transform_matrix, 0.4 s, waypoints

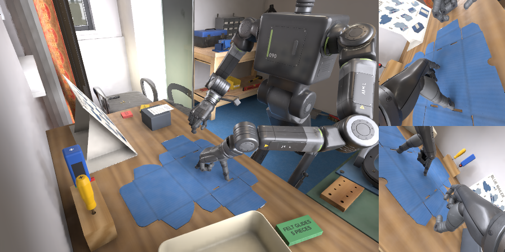R 421 -98 62, 24 -12 -96, 91 36 19, 29, tips 16 16 107, 16 78 107, 6 44 74, -10 40 66, -21 39 60. L 495 86 12, 1 1 -100, -43 90 0, 74, tips 15 13 123, 15 -107 123, 6 -43 75, -10 -40 66, -21 -39 59. Base. Camera 897 515 553, -50 -70 -51, -82 58 0
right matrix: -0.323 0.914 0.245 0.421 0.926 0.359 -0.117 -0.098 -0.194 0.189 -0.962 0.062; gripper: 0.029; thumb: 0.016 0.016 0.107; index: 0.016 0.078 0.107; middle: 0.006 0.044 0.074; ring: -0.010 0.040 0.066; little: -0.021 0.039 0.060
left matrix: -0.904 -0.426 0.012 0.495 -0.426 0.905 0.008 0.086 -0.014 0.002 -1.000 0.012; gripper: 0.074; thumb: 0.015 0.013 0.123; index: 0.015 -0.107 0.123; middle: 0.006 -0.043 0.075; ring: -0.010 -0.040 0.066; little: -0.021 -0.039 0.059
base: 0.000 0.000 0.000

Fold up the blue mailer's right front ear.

right matrix: -0.571 0.795 0.207 0.422 0.810 0.586 -0.018 -0.098 -0.135 0.157 -0.978 0.045; middle: 0.006 0.043 0.074; ring: -0.010 0.040 0.067
left matrix: -0.904 -0.427 0.003 0.491 -0.427 0.904 -0.002 0.086 -0.002 -0.004 -1.000 -0.001; gripper: 0.058; thumb: 0.020 0.003 0.126; index: 0.018 -0.109 0.122
